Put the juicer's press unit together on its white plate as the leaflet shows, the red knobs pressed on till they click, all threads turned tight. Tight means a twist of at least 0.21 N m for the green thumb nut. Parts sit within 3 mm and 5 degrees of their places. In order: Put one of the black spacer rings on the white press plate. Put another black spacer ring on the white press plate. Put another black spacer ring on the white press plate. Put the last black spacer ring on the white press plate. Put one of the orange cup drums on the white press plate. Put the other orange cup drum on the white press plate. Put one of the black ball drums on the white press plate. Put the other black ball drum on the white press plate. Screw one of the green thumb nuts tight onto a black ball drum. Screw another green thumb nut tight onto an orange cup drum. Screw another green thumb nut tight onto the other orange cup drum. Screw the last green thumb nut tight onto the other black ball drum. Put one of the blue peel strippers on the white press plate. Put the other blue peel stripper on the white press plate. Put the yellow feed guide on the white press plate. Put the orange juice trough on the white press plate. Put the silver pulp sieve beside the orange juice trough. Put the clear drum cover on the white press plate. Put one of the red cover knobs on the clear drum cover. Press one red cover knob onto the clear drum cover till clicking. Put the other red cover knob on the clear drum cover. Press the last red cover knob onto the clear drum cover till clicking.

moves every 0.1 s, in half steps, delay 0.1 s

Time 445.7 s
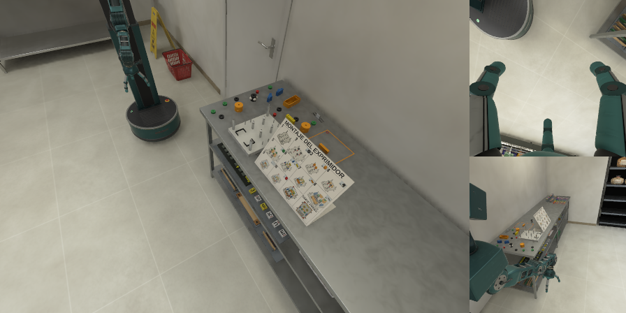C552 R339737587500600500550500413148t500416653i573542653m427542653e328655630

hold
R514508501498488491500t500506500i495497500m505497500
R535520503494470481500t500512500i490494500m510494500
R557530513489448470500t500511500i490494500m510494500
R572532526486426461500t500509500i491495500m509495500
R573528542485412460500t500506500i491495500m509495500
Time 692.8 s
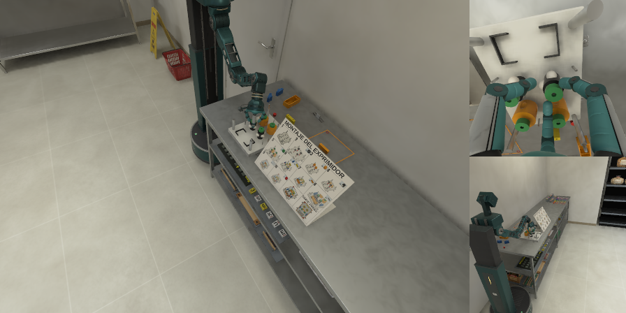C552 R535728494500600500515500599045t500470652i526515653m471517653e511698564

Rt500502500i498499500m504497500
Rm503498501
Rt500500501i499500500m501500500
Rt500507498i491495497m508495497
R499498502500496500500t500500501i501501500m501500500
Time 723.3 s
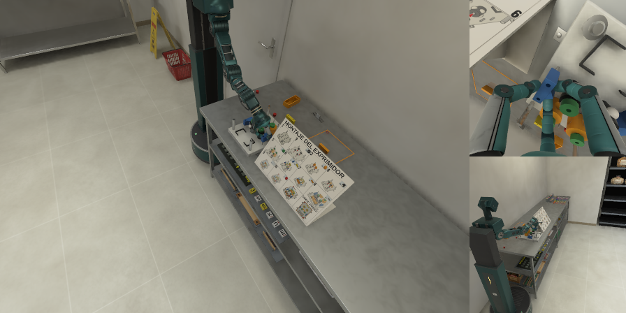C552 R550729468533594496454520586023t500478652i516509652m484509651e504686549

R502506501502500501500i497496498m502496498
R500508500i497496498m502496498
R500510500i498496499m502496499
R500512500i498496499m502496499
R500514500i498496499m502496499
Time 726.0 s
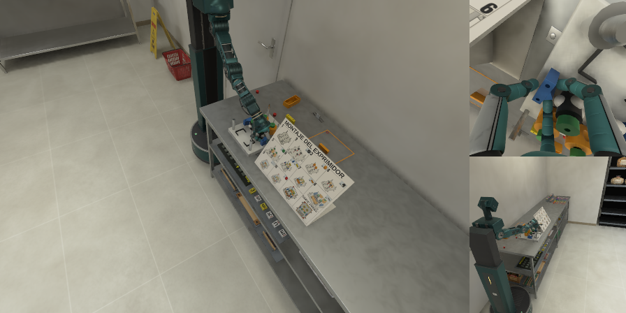C552 R550738468531595498454517587034t500473653i522512652m479512652e505684548

R500484500e501482498
R500470500e501464498
R500458500m499500500e501452498
R499460502e500458500
R500468500e500468500
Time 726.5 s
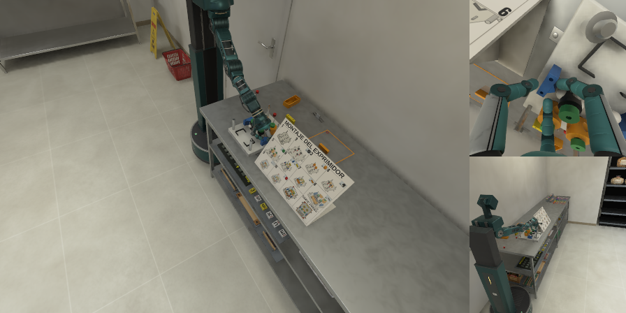C552 R550732468531595498454517587036t500473653i523513653m477513653e505678548

R500486500
hold
hold
hold
hold
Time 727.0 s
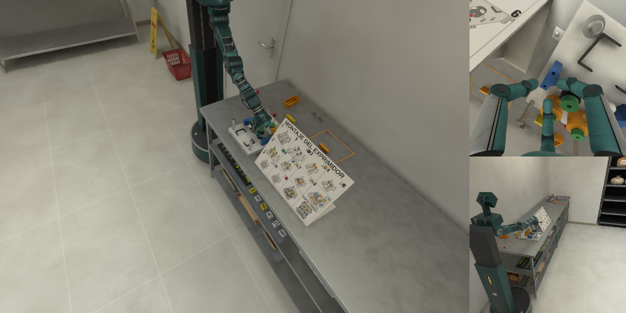C552 R550728468531595498454517587036t500473653i523513653m477513653e505674548

R509476511499494502500t500496500i504502500m496502500
R520456524497488505500
R542456546494478508500
R558468564492470512500
R572484576493468514500
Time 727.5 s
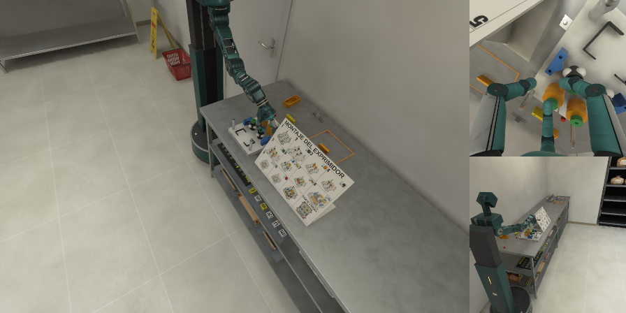C552 R556720475528596498443518580044t500469653i526515653m473515653e507678550

R574496580494470515500
R575508581497472515500
R574516580498474513500
R572528579498478513500
R569540576498482513500
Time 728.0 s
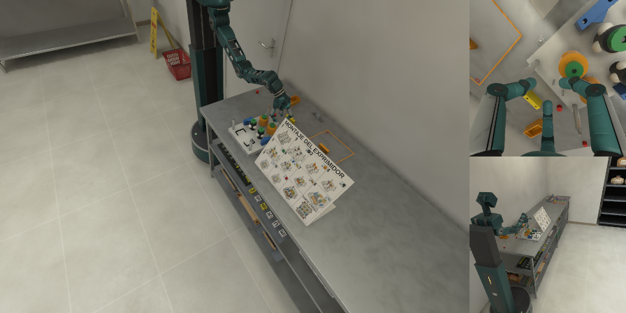C552 R575721496515599499423512562045t500469653i526515653m473516653e519687560

R568544574499484512500
R567546573501486513500
R564544569499488512500
R560540565500490510500
R545534551502492508500
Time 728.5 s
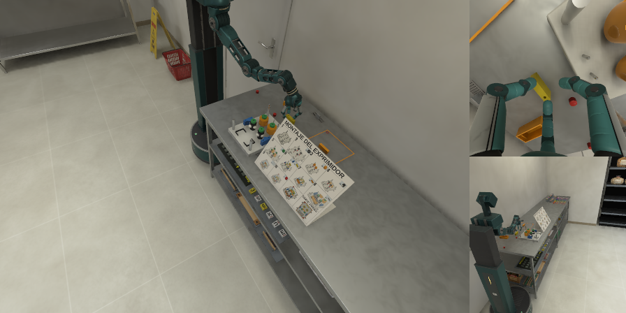C552 R592733515504600500414503551045t500469653i526515653m473516653e530690570

R532524534501494506500
R515514517
hold
R498500499
hold
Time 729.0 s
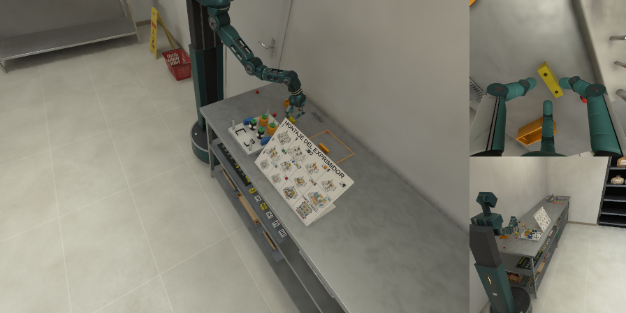C552 R598738521500600500412500548045t500469653i526515653m473516653e535690575

R500500500
R500510500
R498522499t500503500i497498500m503498500
R498528499t500502499i497498499m503498499
R498528499t500506498i493496497m507496497
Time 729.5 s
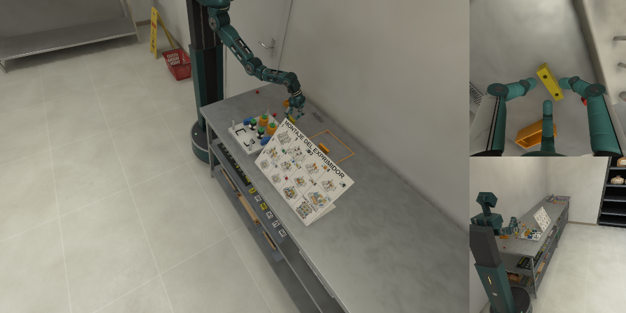C552 R598741521500600500412500548042t500471653i525515653m474515653e535690575

R500520500t500501500i499500500m501499500
R500512500t500503499i497498499m504498499
Rt500499501i501501501m499501501
Rt500503501i498499501m503498501
Ri498499501
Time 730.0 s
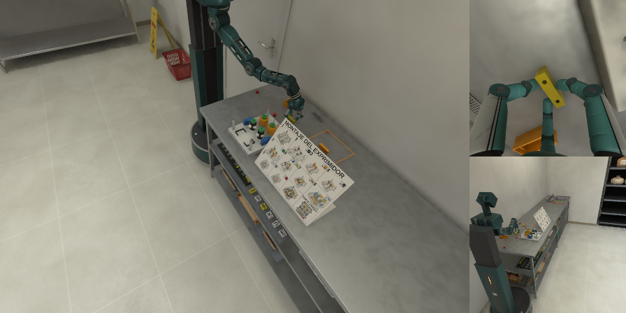C552 R598744521500600500412500548034t500474652i522513651m478513652e535691575

Rt500504501i497498501m503498501
Rt500505500i496498500m504498500
Rt500504498i496498498m504498498
Rt500506497i493496496m508495496
R500498500i493496497
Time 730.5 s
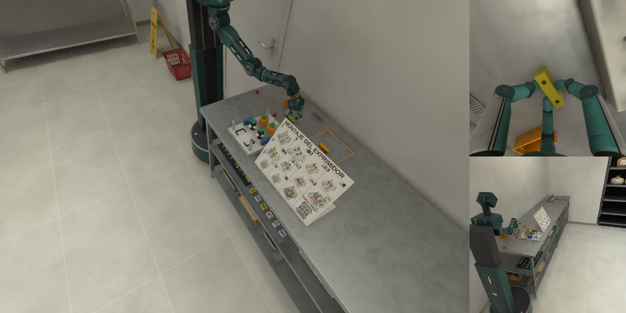C552 R598744521500600500412500548025t500479652i519511652m482510652e534691575

R492482497
R482464490m505497498
R463454477
R443452466
R430452457
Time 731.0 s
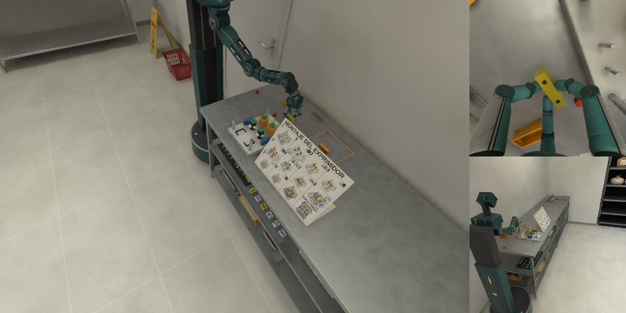C552 R592737518500600500412500548022t500481651i519511652m485509651e533692573

R430454457500502500500
R433462459
R440472464
R455490474
R471506482
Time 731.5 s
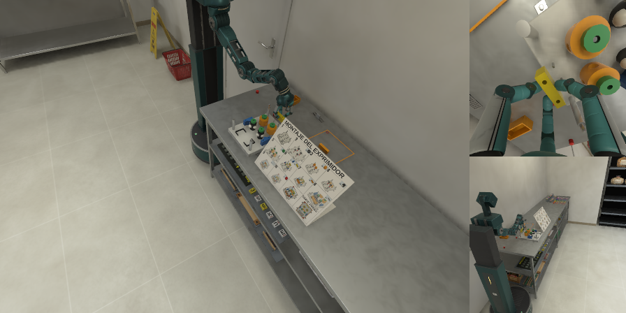C552 R575727507501600500413501549022t500481651i519511652m485509651e524693567

R487512491
hold
R500500500
hold
R499500502499500502500
R499500502494502508500
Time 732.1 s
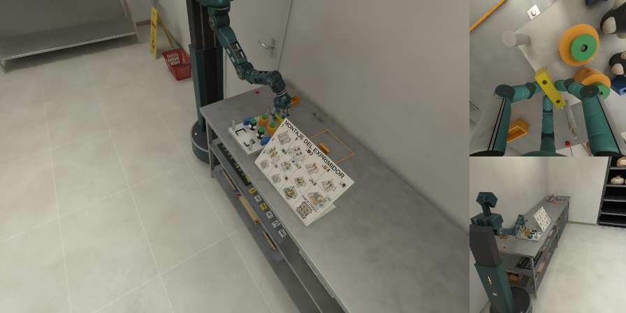C552 R572729505500600500413500549022t500481651i519511652m485509651e522693566

R502500501494504513500
R503502502496502509500
R502506501
R500508500499500502500
R498510499
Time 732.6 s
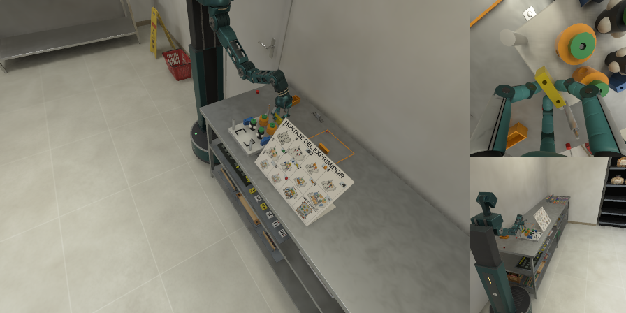C552 R573730506494600497414496551022t500481651i519511652m485509651e524693567

R500512500
R500512500
R500514500
R500516500
R500518500
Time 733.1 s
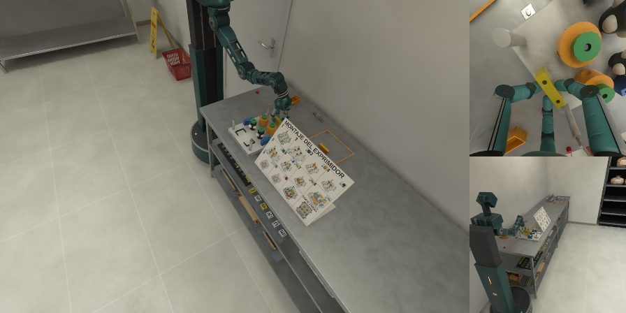C552 R572733506493600497414496551022t500481651i519511652m485509651e524694567

R500516500
R500514500
R500510500
R500506500
hold
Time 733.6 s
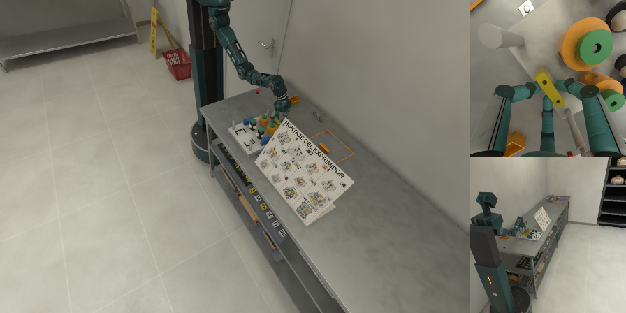C552 R572737506493600497414496551022t500481651i519511652m485509651e523695568

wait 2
Rt500500501i495497498m501500500
Rt500496501i500500499m496502501
Rt500493501i503502500m493504501
Rt500493501i504502500m492504501
R500496500m495503501
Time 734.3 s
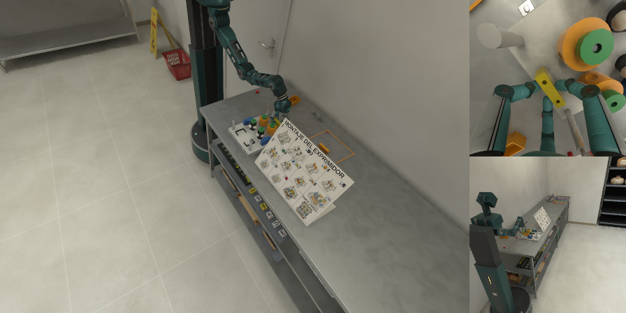C552 R572737506493600497414496551027t500478652i520512652m482510651e523695568

R501476503t500493500i506503500m493504500
R505456511500496500500t500489500i509505500m490506500
R523458537501488498500t500485500i513508500m487508500
R541472567503480499500t500483500i515509500m485509500
R552492584503474499500t500484500i515509500m485509500
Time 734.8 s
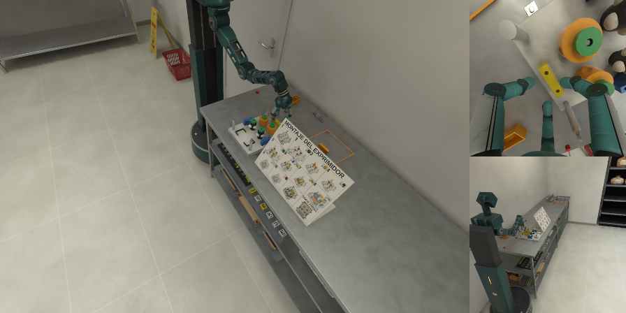C552 R574730509494600496412497547054t500464652i530517652m470517652e525694569

R555506589504472498500t500489500
R555514589504470498500
R554514588504470498500
R554514588504470498500
R553516590504472498500
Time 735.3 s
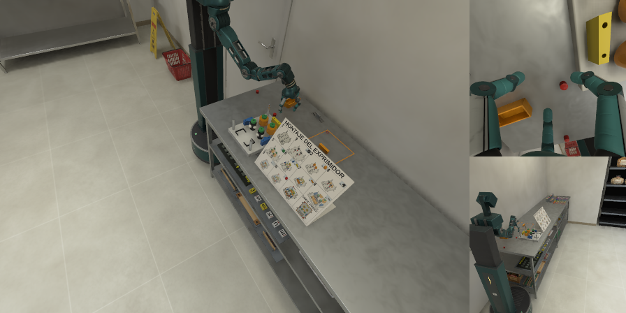C552 R588731532496600498403497523087t500448652i545526652m455526652e530700579

R554516588502470497500
R552516587502470497500
R550516583502472497500
R546514575501476498500
R536516557501480498500
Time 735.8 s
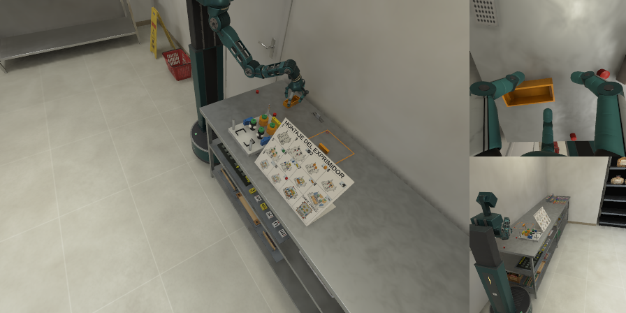C552 R602735555499600499400499497087t500448652i545526652m455526652e535703589

R524516539501486498500
R511510520
hold
R500500500
hold
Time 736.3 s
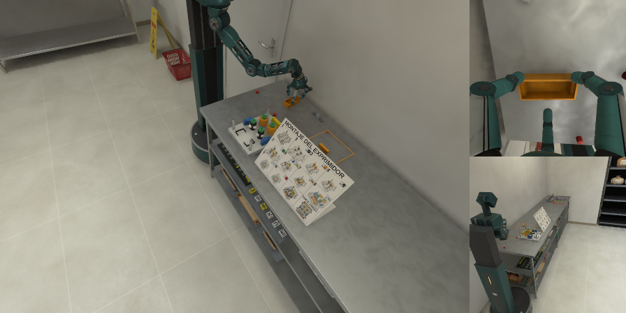C552 R608738564500600499401500486087t500448652i545526652m455526652e537704593

R500502500
R500512500
R498522499503500499500t500503500i498499500m503499500
R498526499t500502500i497498500
R498526499500500500500t500506500i492496500m508496500
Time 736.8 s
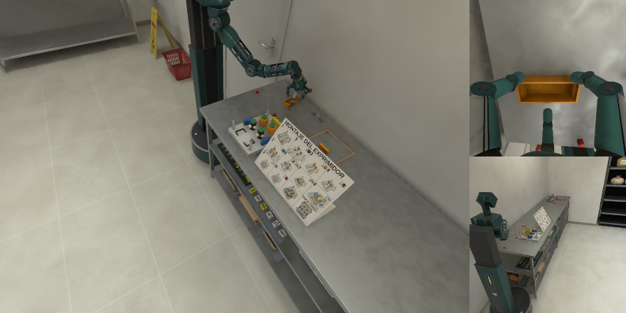C552 R608741564500600500401500487085t500449653i544526652m456526652e537704593

R500520500t500501500i499500500m501500500
R500510500t500505500i496497500m505497500
R500504500t500502500i499499500m501499500
Rt500503500i496498500m504498500
Rt500506499i491495499m508495499
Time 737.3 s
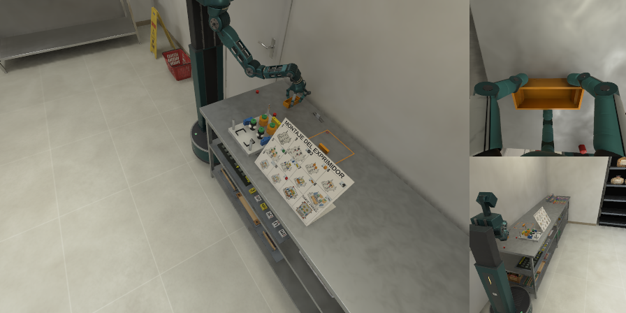C552 R608745564500600500401500487074t500454653i539523652m461523652e536705594

Rt500505500i497498500m503498500
Rt500503500i497498500m503498500
Rt500505499i494496498m508496498
Rt500508498i490494497m511493497
hold
Rt500506499
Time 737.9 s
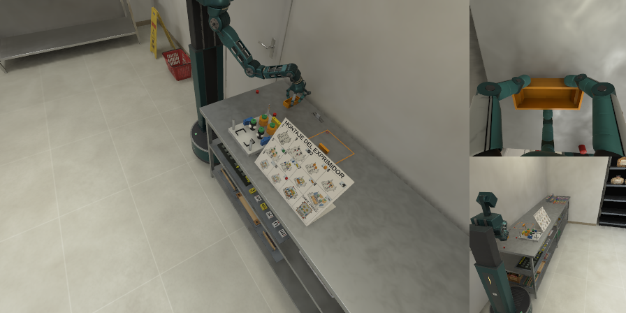C552 R608745564500600500401500487065t500459652i534520652m463521652e536705594

R500494500
R500472500
R500444500
R500412500
R498396492497496501500
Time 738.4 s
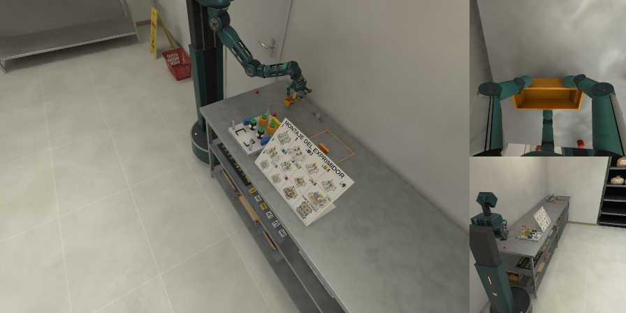C552 R608739564500600500401500487063t500461652i533519651m463522652e537704593

R497422452478482500500
R490464408460466499500
R489484386450458499500
R489480381444456500500
R491472382442454504500
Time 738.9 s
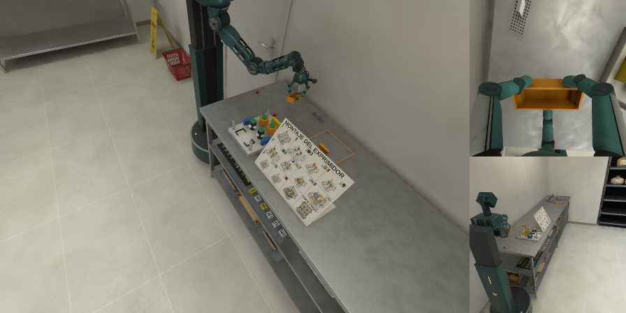C552 R606723547503597476406495467063t500461652i533519651m463522652e539697587

R492466385441452505500
R492460388440450510500
R491454389438446513500
R494446392433442517500
R494444396429438522500
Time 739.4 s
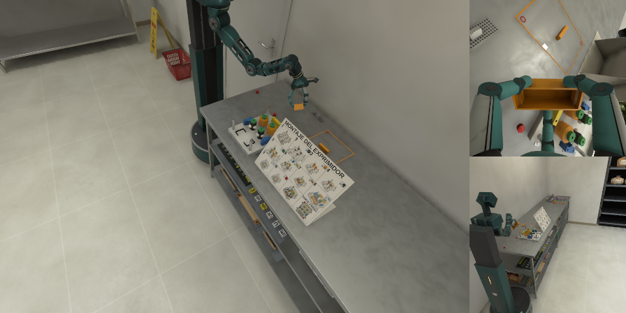C552 R605713516519573434429464440063t500461652i533519651m463522652e536695580

R495442409429434526500
R494442421430432532500
R492448434432432536500
R490456444434432540500
R485470458436432543500
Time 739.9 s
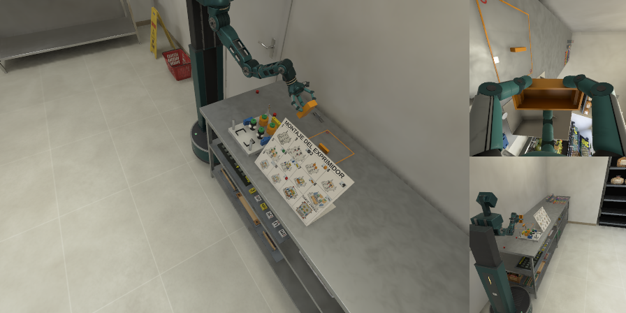C552 R604698492551533421480415451063t500461652i533519651m463522652e531693572

R480480469439432546500
R473492479442432550500
R464504485445432555500
R452518489449432557500
R439526490452432559500
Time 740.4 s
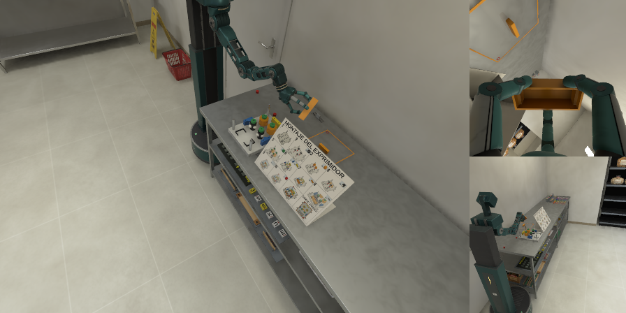C552 R598694485582527449535407508063t500461652i533519651m463522652e524690565

R425536492457432563500
R412542493459434567500
R399544491464436567500
R393542490469438566500
R388538486474442562500
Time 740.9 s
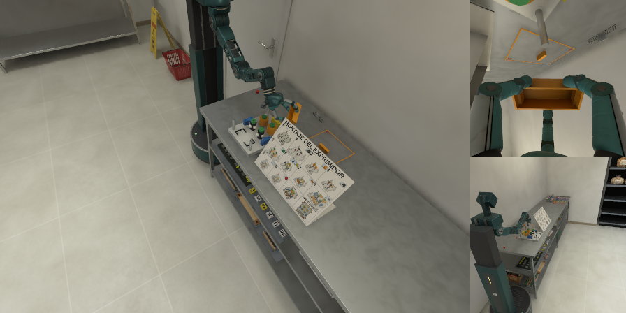C552 R577704483577561483555449567063t500461652i533519651m463522652e515687558

R386534485478444560500
R385530484484448559500
R383522483486452556500
R382514482489454555500
R383512480490456554500
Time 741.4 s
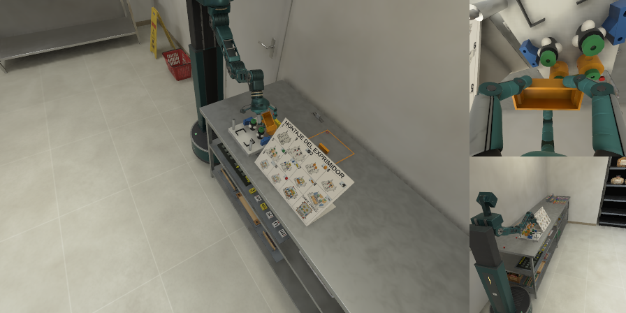C552 R546714479538592499530489595063t500461652i533519651m463522652e508684553

R393516482493460549500
R409528484496466541500
R445556489497480525500
R481582496
R499578502
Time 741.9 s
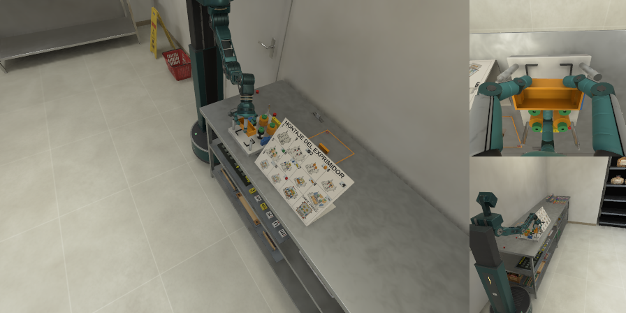C552 R520721475501600500500500600063t500461652i533519651m463522652e503685552

R502556501500500500500
R502528501
hold
hold
hold
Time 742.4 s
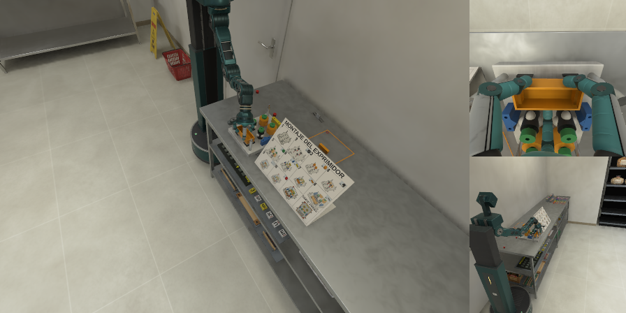C552 R520734475500600500500500600063t500461652i533519651m463522652e502690554

R502502501495498507500
R503504502492496512500
R502506504493498510500
R502506504495500507500
R502504501499500502500
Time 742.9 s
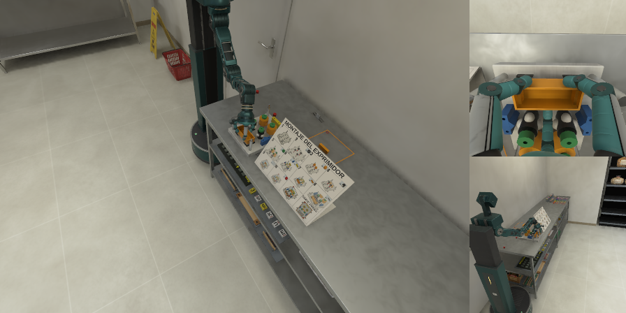C552 R520734475495600496498504600063t500461652i533519651m463522652e503692556

R502504501501500498500
R498506499505500493500
R497510498505500489500
R495510497505500489500
R497510498505500493500
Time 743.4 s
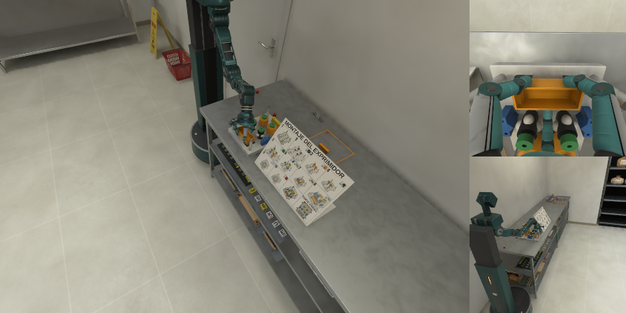C552 R520736475498600498498502600063t500461652i533519651m463522652e502692556

hold
R500502500
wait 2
Rt500503499i495497499m510494498
Rt500498500i501500500m504497499
Rt500493501i506504501m498501500
Rt500492501i508505501m496502500
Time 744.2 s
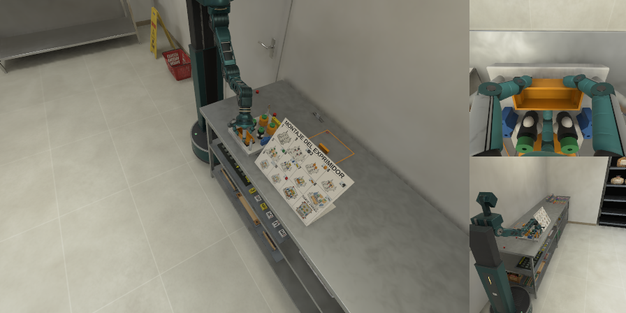C552 R520738475501600500498500600064t500461652i533519651m462522652e501692555

Rt500492501i509505501
R500496500t500503500i498499500m502499500
R502476501500498500500t500511500i490494500m508495500
R509452504498496499500t500512500i490494500m510494500
R535442517496492495500t500512500i490494500m503499500
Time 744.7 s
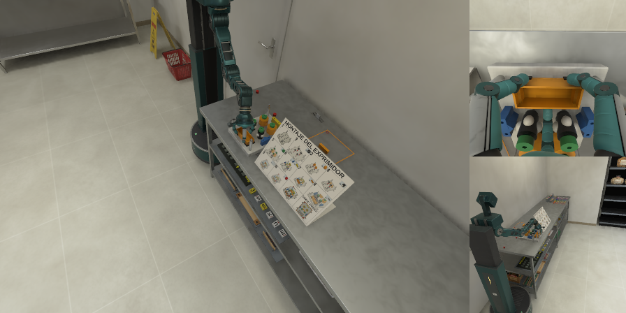C552 R520736475501600500498500600069t500458653i537521652m462522652e501691555

R565444533493488493500t500513500i503502500m499500500
R583452542490484490500t500513500
R589458544488480489500t500504500i498499500m502499500
R591468543488480489500t500501498i489494498m509495498
R593476545488480489500t500503500i498499500m502499500
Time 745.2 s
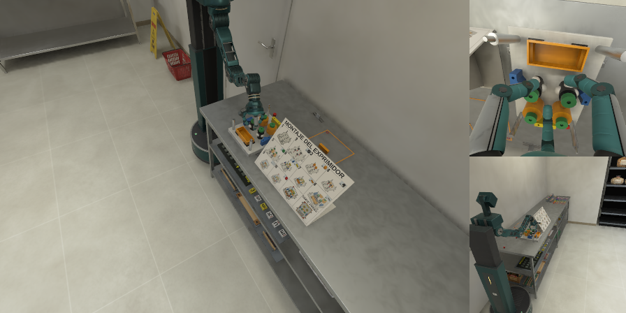C552 R536722483508599492486509599055t500475653i534520653m463521653e507695560

R595488546488480489500t500505500i498499500m504498500
R596500547488480489500t500504501i496498501m506497501
R596508547487480491500t500503500i490494500m510494500
R596510547485480490500i490494500m510494500
R596510547485480490500i495497500m510494500
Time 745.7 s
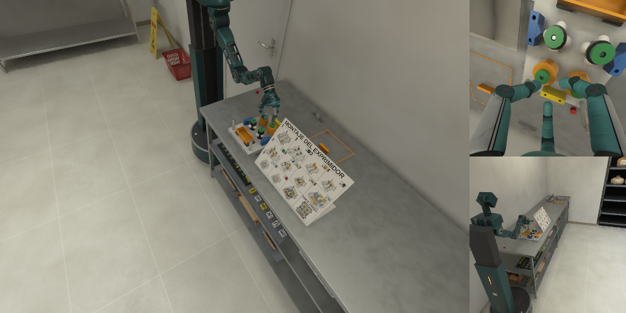C552 R562720494519597483470522593038t500479653i525514653m473516653e516701569

R595512546484482491500i496498500m504498500
R595512546484482491500m504497500
R595512546484482491500t500503499i496498499m503498499
R596510547483482493500t500501500i499499500m502499500
R596510547483484493500t500499500
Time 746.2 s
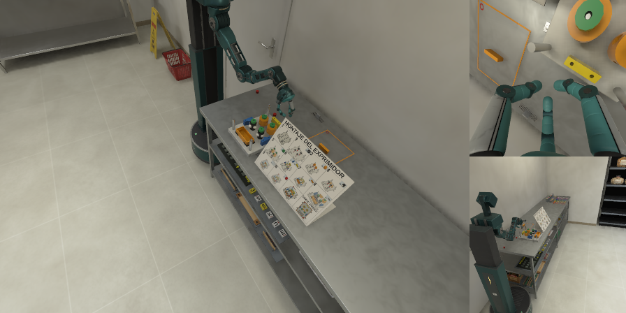C552 R587722506530592474457538582024t500480652i518510652m482511652e523706579

R596510547481484492500t500499500
R595512546481484492500t500499500
R595512546483486493500
R595510546483486493500
R596510547481486492500
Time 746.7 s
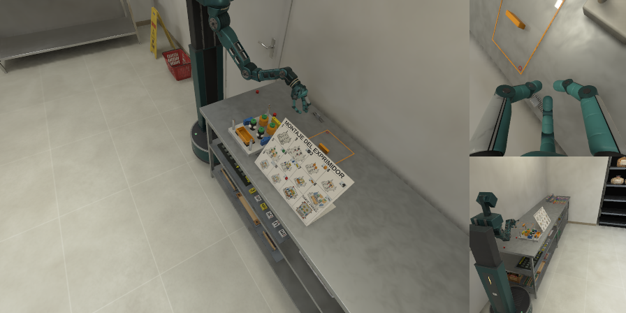C552 R613725518539585464449552568023t500480652i517510653m482510652e531706588

R596512547481488492500
R591508543483488493500
R582508539485490494500
R564508530487492494500
R547506523491494496500
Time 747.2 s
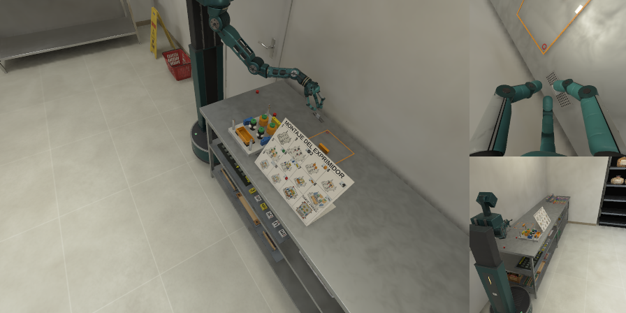C552 R638728529548576456445565553023t500480652i517510653m482510652e542699594

R524502511
hold
R498500499
hold
hold
R500510500e498512499
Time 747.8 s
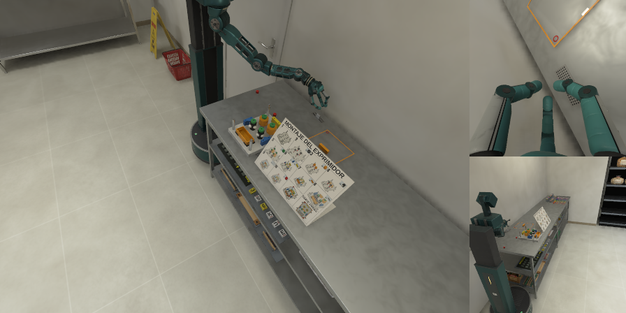C552 R644728533551573455445568549023t500480652i517510653m482510652e546695596

R500526500e498528499
R500542500e500542500
R500544500e500544500
R500536500e500538500
R500518500e500522500
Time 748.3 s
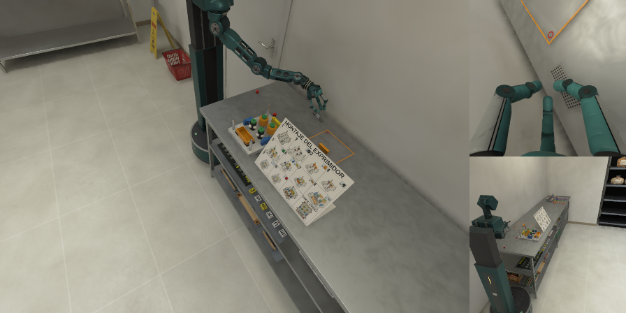C552 R644736533550573455445568549023t500480652i517510653m482510652e546703596

Re500506500
hold
hold
hold
R499512502
